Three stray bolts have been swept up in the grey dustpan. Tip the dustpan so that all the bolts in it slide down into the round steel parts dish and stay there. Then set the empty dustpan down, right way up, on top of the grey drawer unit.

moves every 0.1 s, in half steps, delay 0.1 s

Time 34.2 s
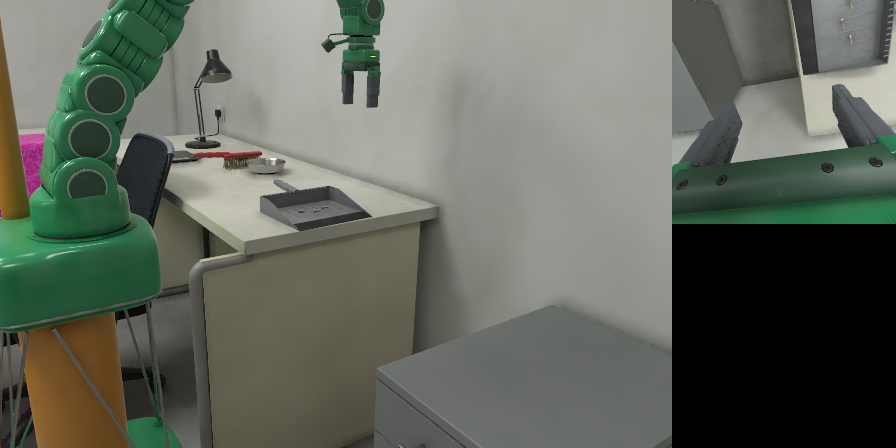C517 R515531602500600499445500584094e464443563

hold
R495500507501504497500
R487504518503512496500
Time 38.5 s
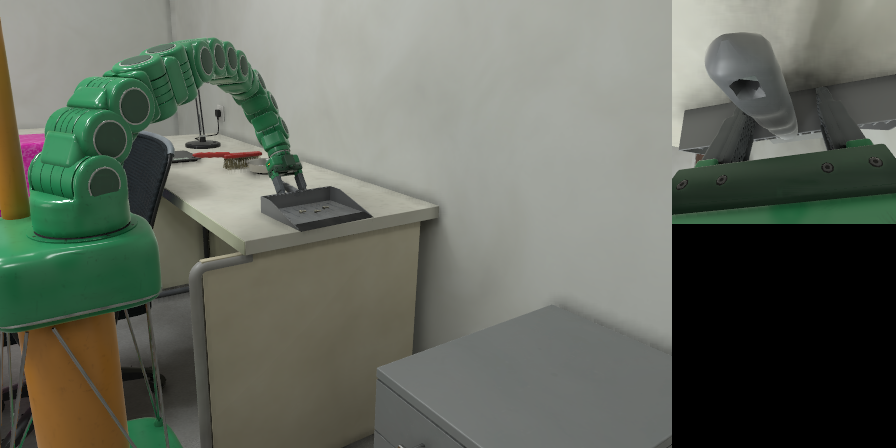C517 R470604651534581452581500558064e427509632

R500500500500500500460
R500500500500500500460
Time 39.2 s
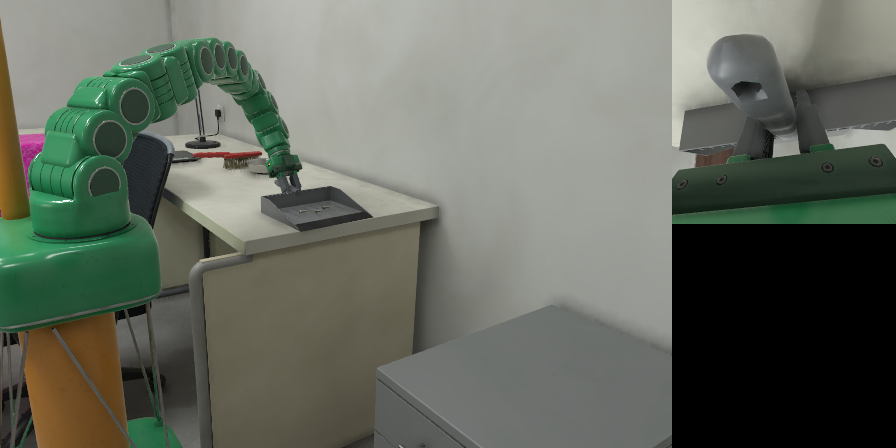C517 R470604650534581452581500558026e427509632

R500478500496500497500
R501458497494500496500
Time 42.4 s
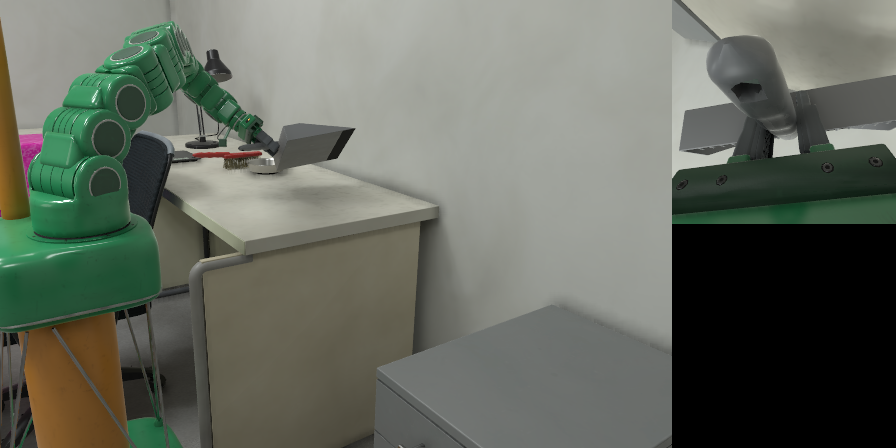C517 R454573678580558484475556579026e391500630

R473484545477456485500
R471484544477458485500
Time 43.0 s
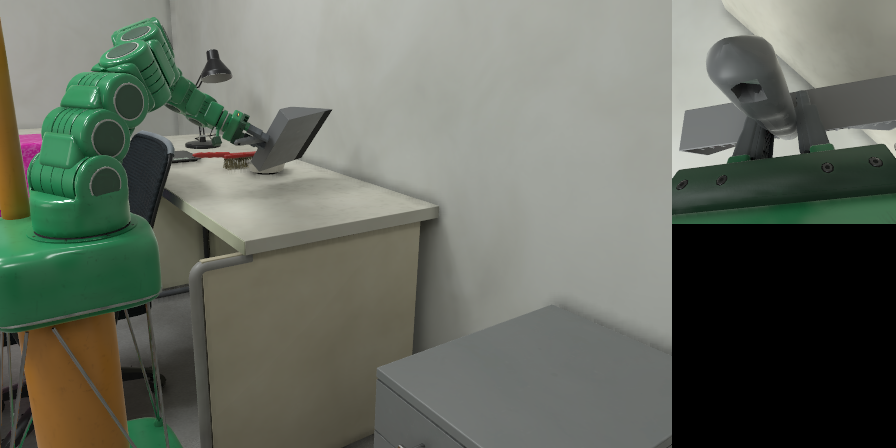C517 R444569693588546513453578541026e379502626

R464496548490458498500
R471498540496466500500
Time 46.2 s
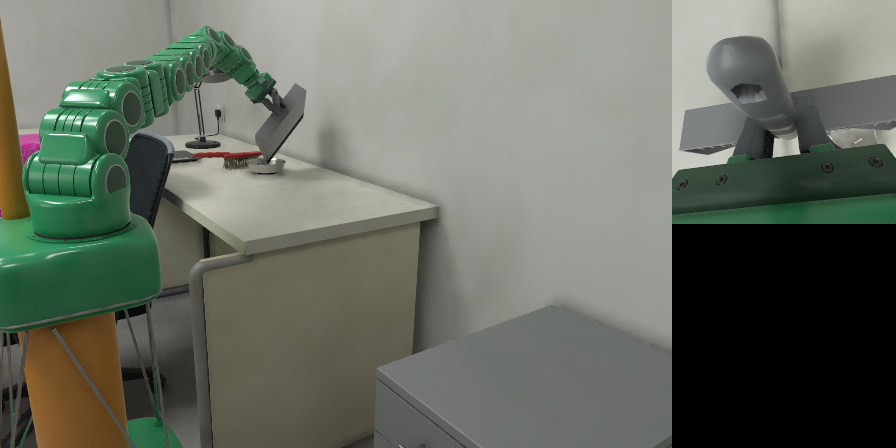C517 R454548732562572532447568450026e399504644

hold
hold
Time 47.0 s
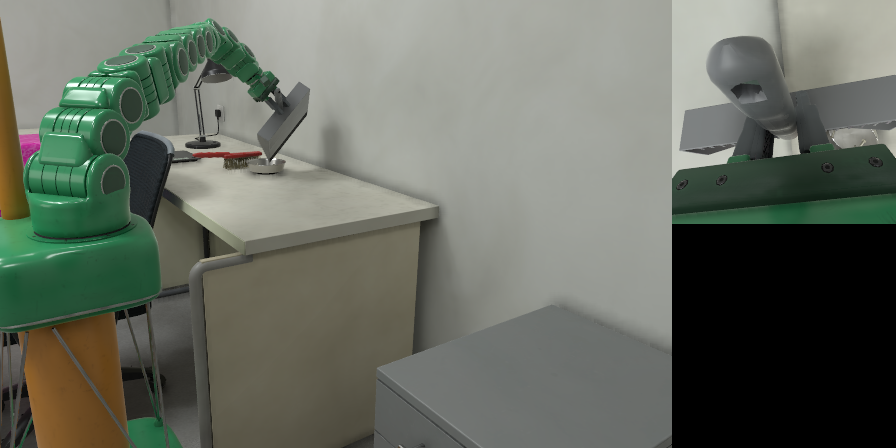C517 R457546726561572532444568454026e403494638

R539486431511510512500e538434438
R543488422512512514500e536436434
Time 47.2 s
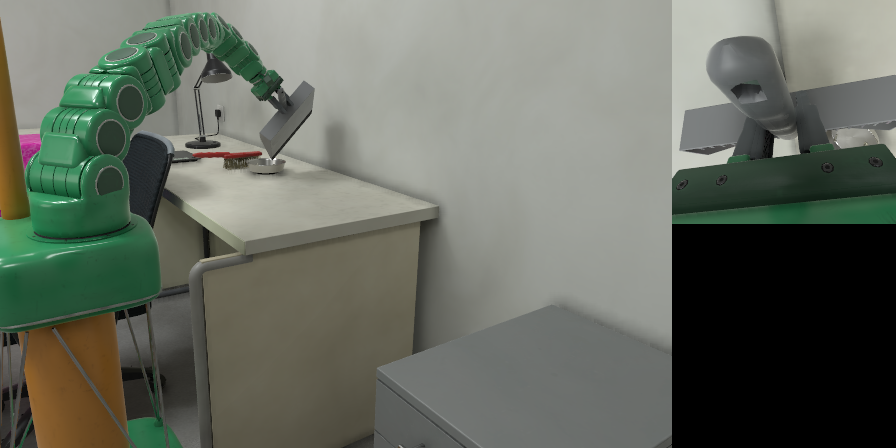C517 R461545719560573533440568458026e407486633

R546486414514514515500e532438430
R549494408515516517500e526442428
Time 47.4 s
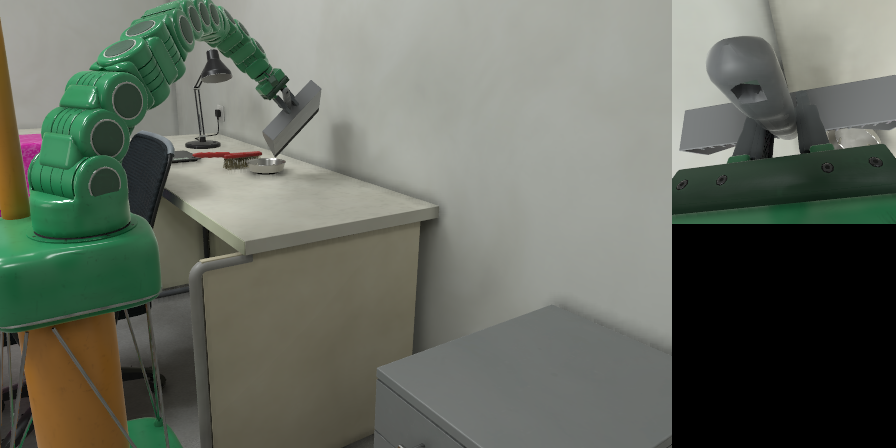C517 R466544710557575533435566463026e410479625

R552498404514518520500
R550496405514518520500
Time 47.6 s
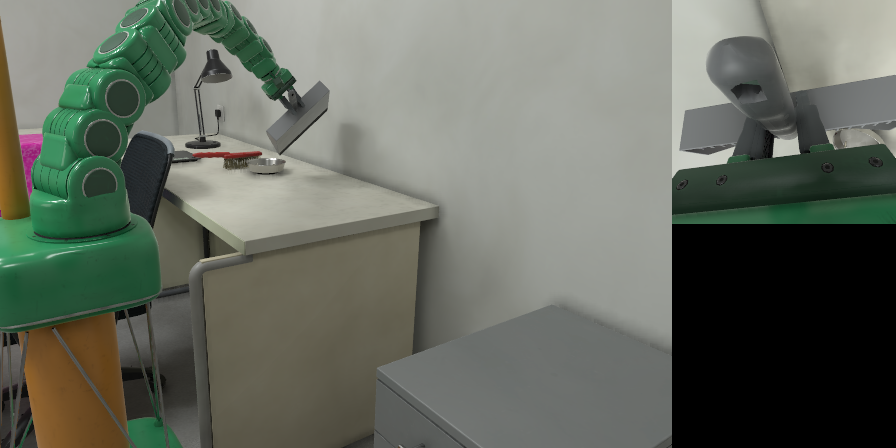C517 R470544703555576534430564469026e413473617

R550500405517516520500
R550504405517516520500
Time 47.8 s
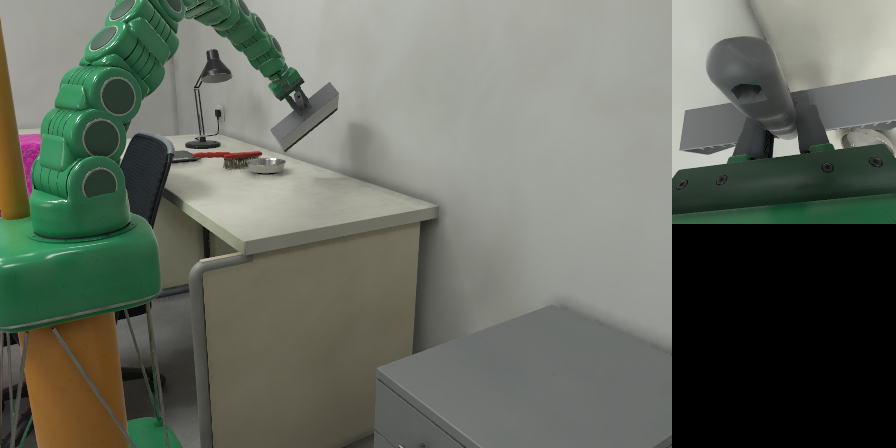C517 R477544690551579535422559479026e415466611

R549504403514518520500
R548510404514518520500
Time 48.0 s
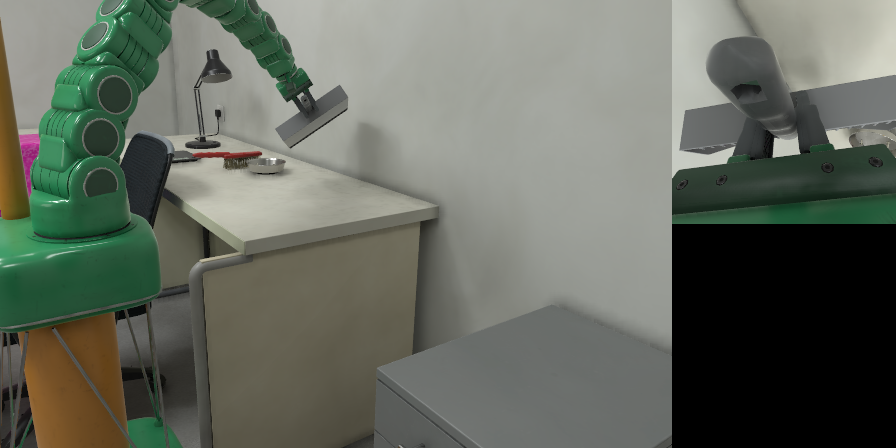C517 R483544679546580538417554488026e419461604

R549510406517516520500
R550510405515514521500
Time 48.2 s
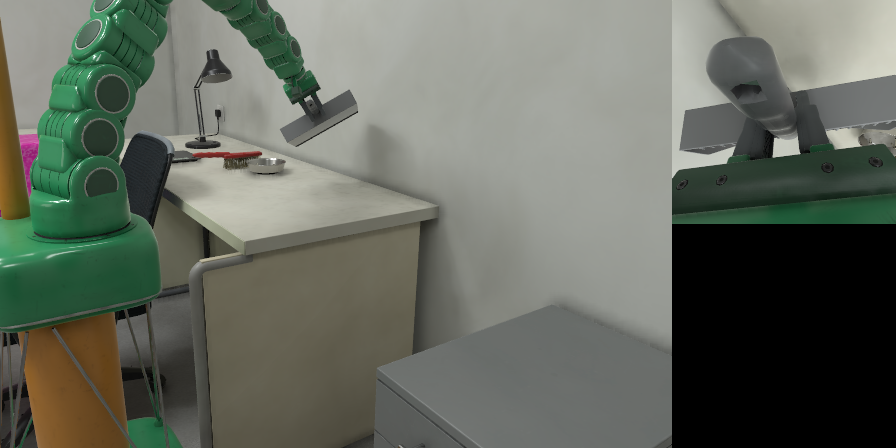C517 R488546669543581539412548496026e425457597

R549516406514514520500
R549518406514516520500
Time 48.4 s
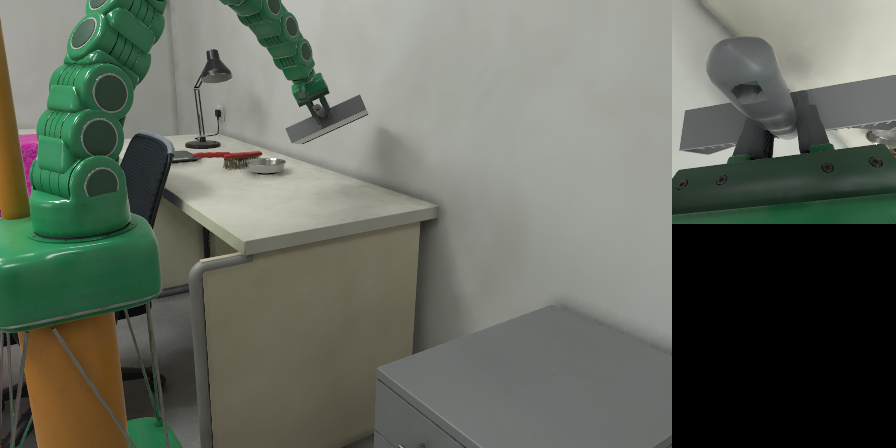C517 R494547659538582542409540503026e433453588

R548518404515514517500
R549518406515514517500
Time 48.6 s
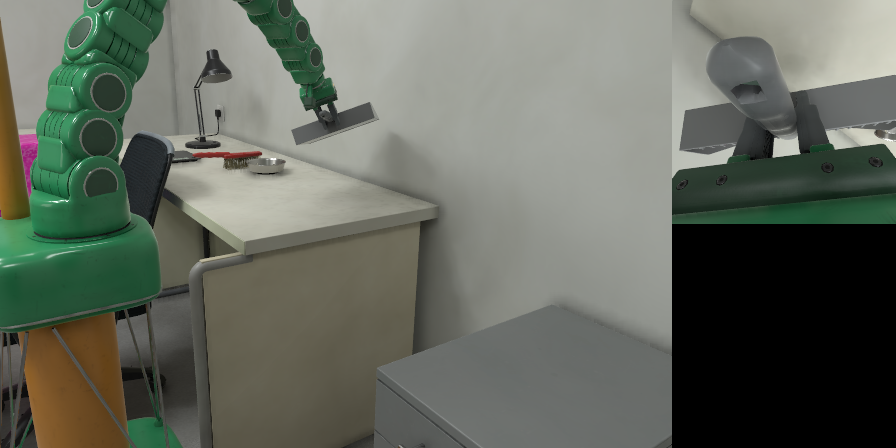C517 R499549649535583544406533511026e441452579

R546524405514514518500
R549522408514514515500
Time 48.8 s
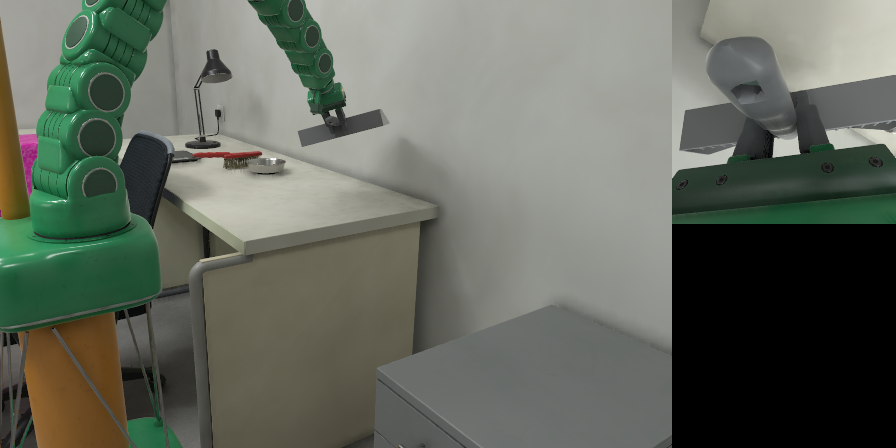C517 R504552639531583547405526517026e450452568

R548522408514512515500
R546526405513512516500
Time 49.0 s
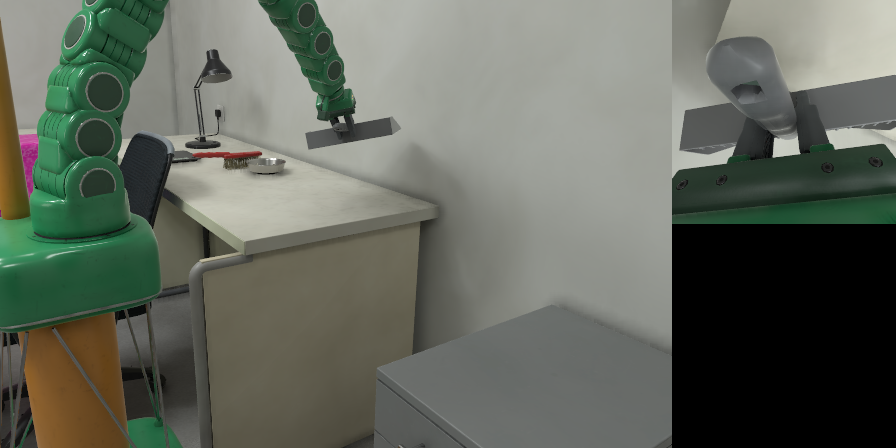C517 R510554629529582550405520523026e458454557

R546528405512512514500
R547528407511512512500
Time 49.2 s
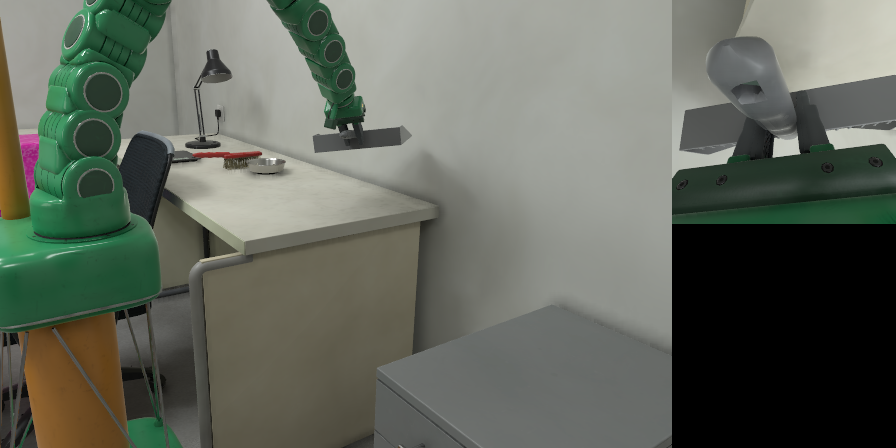C517 R515557619526581552405513528026e466456545

R549530406508512512500
R549530406507512510500
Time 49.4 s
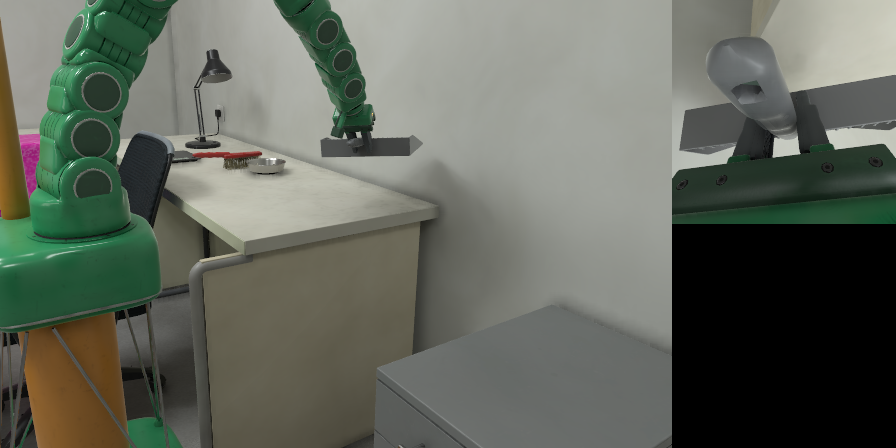C517 R519561609524581554405507532026e472460534

R549530408506514508500
R549532408505514504500
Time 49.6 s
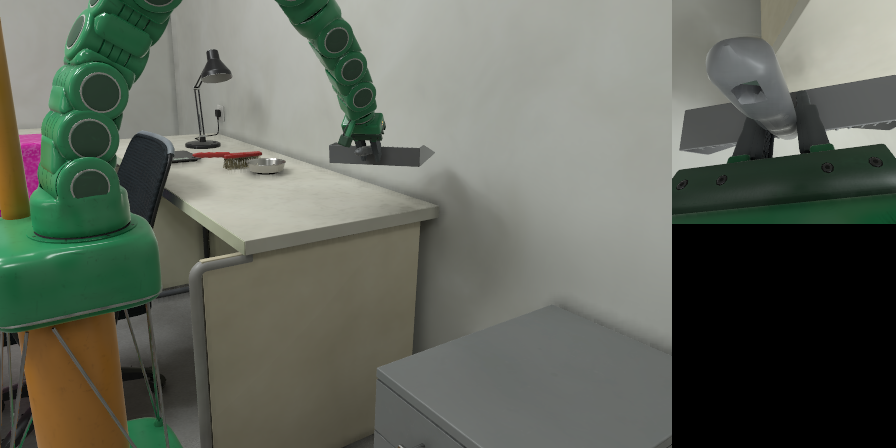C517 R523564601524580555406504535026e477464524

R549536406504512503500
R547536407503512501500
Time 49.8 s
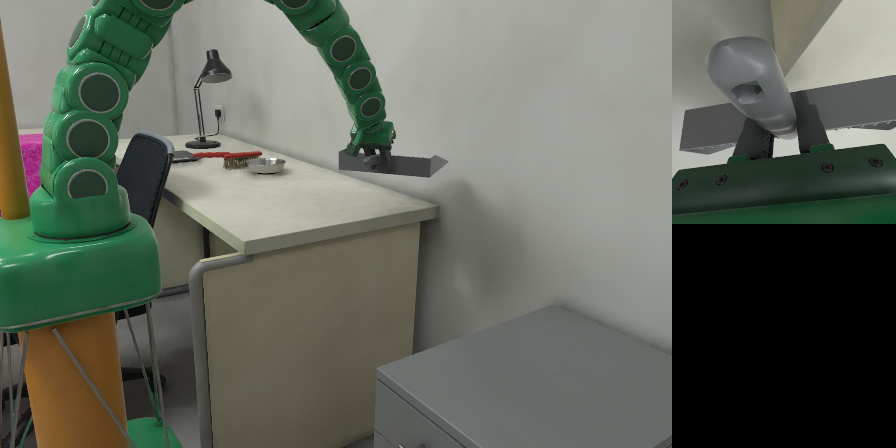C517 R530568589525580555409501541026e480468515

R549536408500512500500
R549538408499512498500
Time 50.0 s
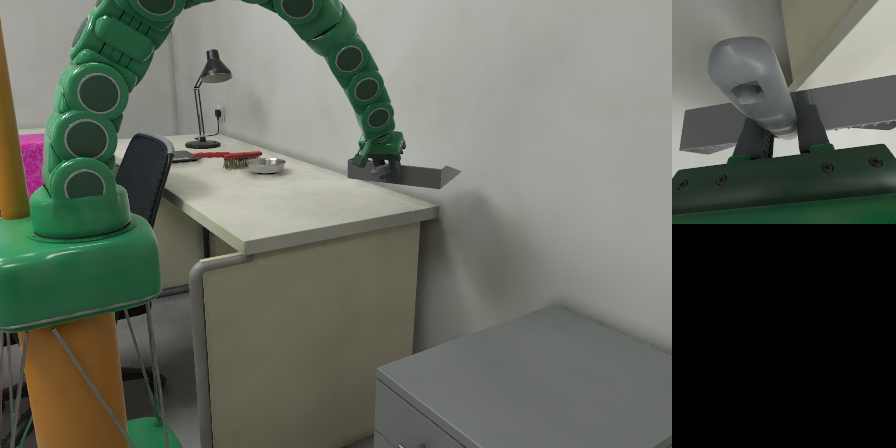C517 R534571581526580554410500544026e483472507

R548538408499512498500
R546538409502514499500
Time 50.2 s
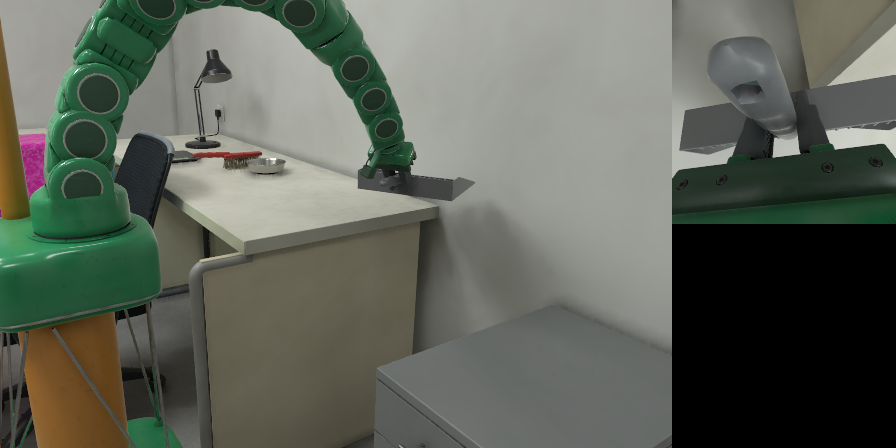C517 R541577569529580552413500549026e485476500

R546540409502514499500
R546542409502512499500
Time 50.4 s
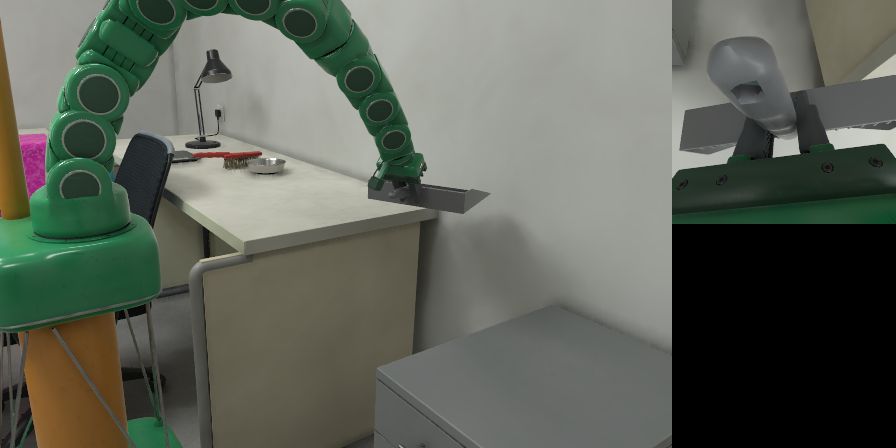C517 R546581559532580551415500553026e486480494

R546544409499512498500
R547544407499512498500
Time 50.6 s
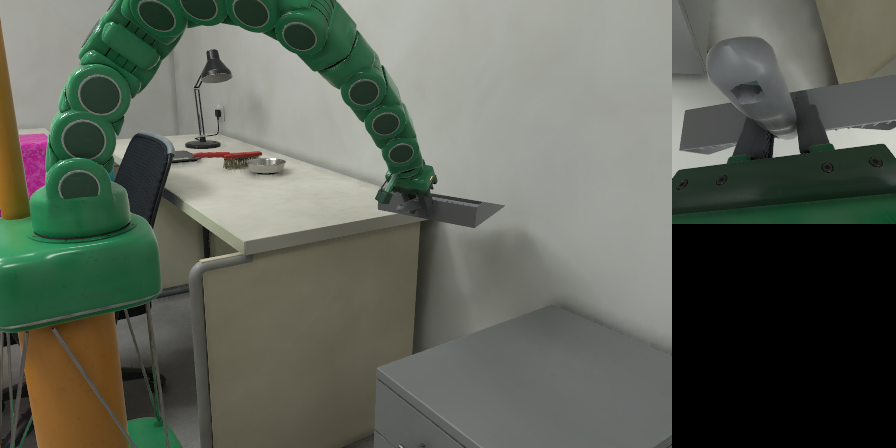C517 R551586549534580550418499557026e488485487

R546544409500512500500e513542460
R544546410502512499500e519536466
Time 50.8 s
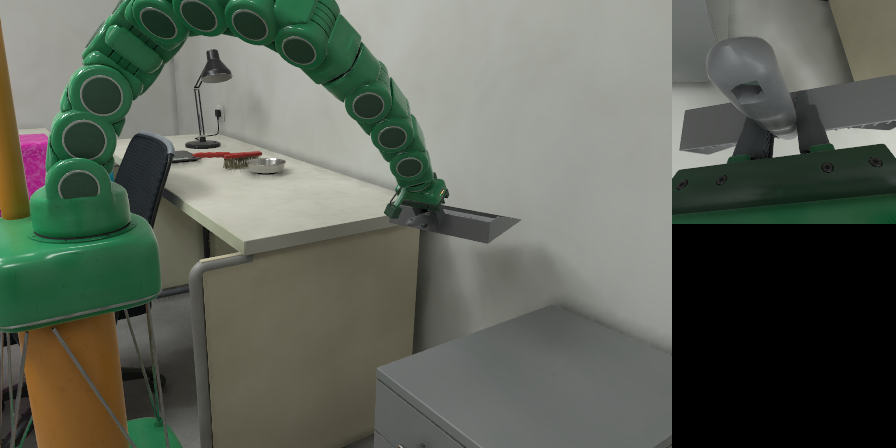C517 R556591539536580548420500560026e489490481

R546548409501514497500e521536471
R544550410499514498500e520538474
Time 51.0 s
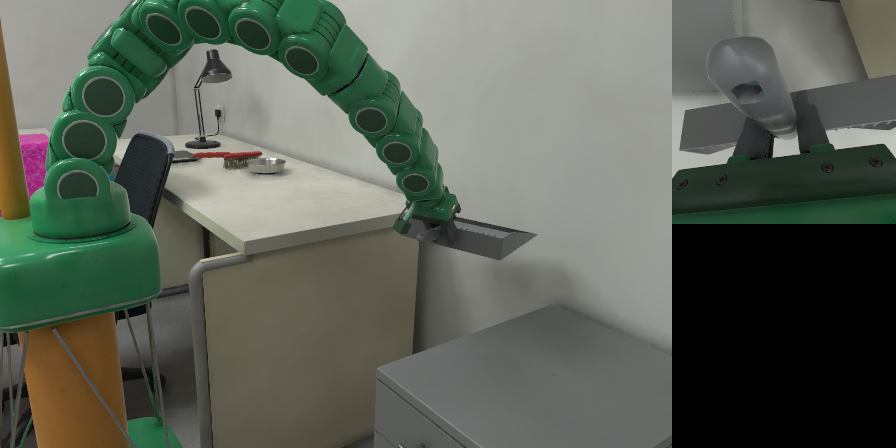C517 R561596529538580546423499564026e491494478

R544548415499512498500e523538479
R543550413501512497500e526542480
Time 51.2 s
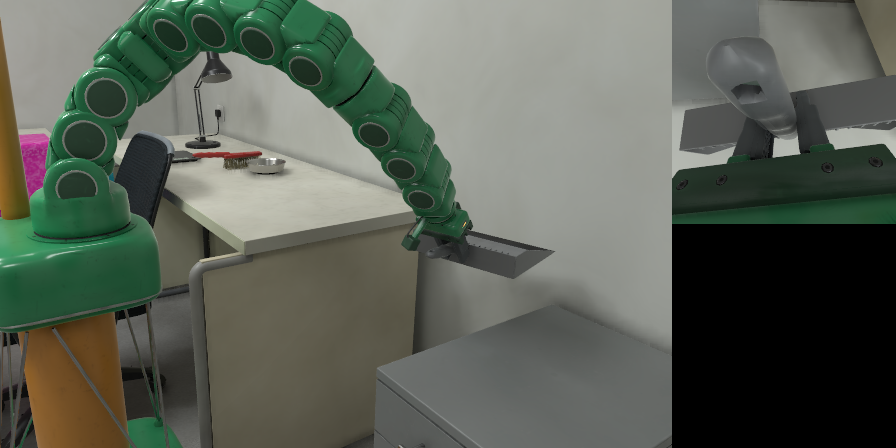C517 R566602520540580544426499568026e493498475

R545550412501512497500e528544481
R542552416501512497500e529548485
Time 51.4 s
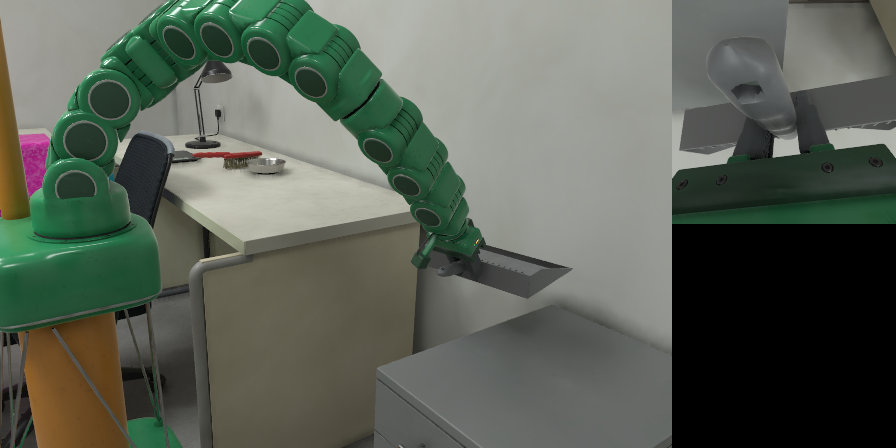C517 R571607510542580542429500571026e496503472

R544554415501512497500e530552489
R544556415501512497500e529558492
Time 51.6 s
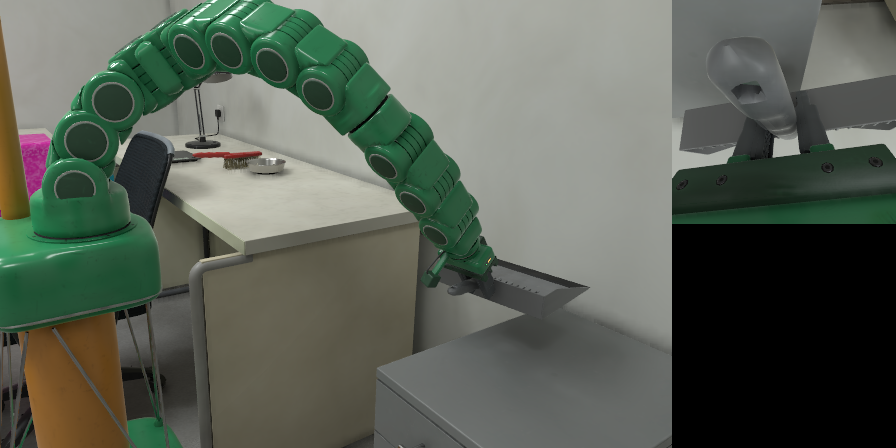C517 R575613501544580541432500574026e499508471

R542560416499510498500e536560491
R541560421499510498500e539558485
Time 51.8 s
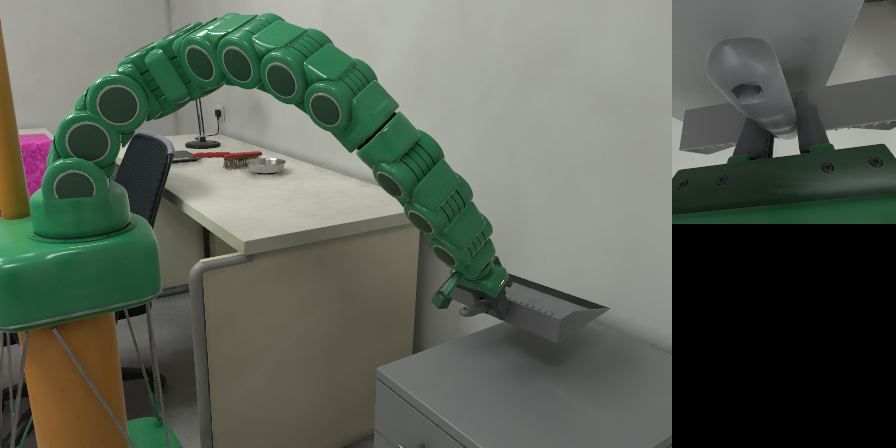C517 R580620492545580539435499576026e503514469

R538556429501508497500e537560484
R530552444e527564491
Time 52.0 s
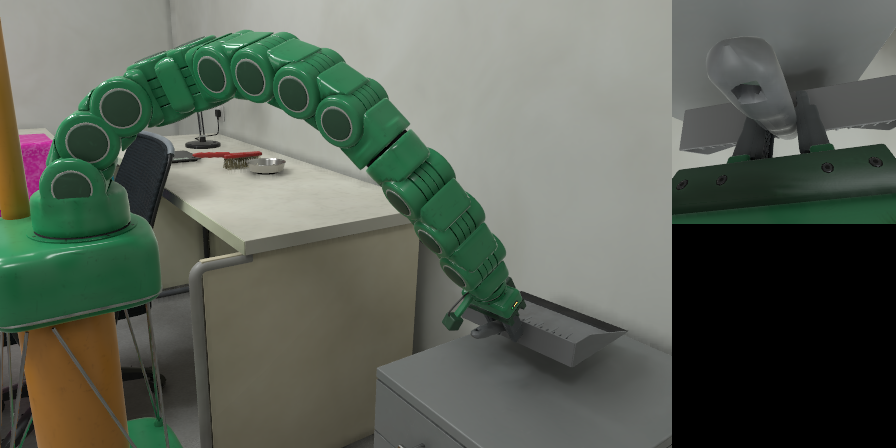C517 R583625485546581537438500578026e507521468

R521538462
R516526474
